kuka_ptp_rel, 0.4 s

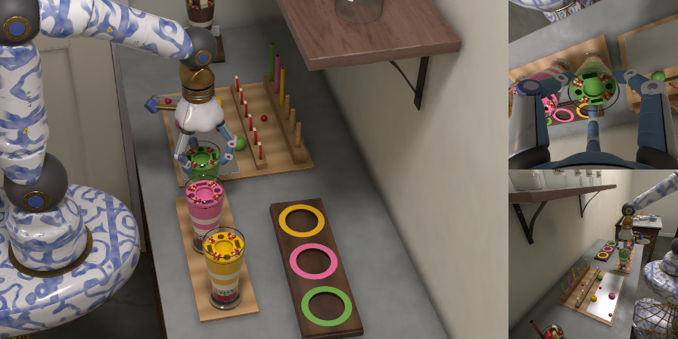R joints 1 -3 13 124 1 59 -30, 369 64 991, 0 0 -100, 75 66 0, 65, tips 0 -40 146, 35 20 146, -35 20 146. Torso joints 482. Base. Camera 205 -1151 2053, 16 73 -67, 98 -21 0

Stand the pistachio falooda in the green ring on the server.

PTP_REL {A1 0.98, A2 0.12, A3 -1.33, A4 -6.99, A5 -0.14, A6 6.89, A7 -2.18}
GRIP(49.8)
